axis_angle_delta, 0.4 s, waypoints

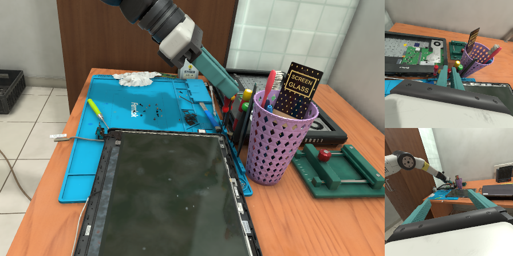R 562 -24 256, 30 95 -7, 95 -30 1, 110. L 804 687 121, 65 44 -62, 57 -82 1, 11. Camera 1041 243 343, -48 69 -54, 77 62 12

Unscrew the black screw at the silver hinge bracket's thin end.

right position: 0.0 0.0 0.0
left position: 0.2 0.0 0.0; rotation: 0.01 0.00 -1.00 21.9; gripper: 0.0
